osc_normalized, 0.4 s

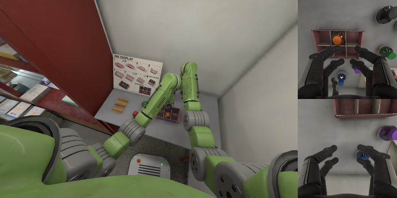R 604 -164 92, -2 0 -100, 13 99 -1, 48, tips 18 -32 147, 18 32 147, -18 32 146, -18 -32 147. L 470 -58 114, 0 -1 -100, 14 99 -1, 31, tips 19 24 147, 18 -24 147, -18 -15 144, -18 15 144. Base. Camera 104 7 727, 56 8 -82, 13 -99 0

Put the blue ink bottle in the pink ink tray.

[0.347, 0.265, -0.035, 0.000, 0.000, 0.000, 0.24, 0.000, 0.000, 0.000, 0.000, 0.000, 0.000, 0.000, 0.000, 0.000, 0.000, 0.000, 0.000, 0.258, 0.613, -0.117, 0.008, -0.005, -0.002, 0.50, 0.000, 0.000, 0.000, 0.000, -0.001, -0.006, 0.000, -0.018, 0.003, 0.000, 0.016, 0.003, 0.000, 0.000, 0.000]
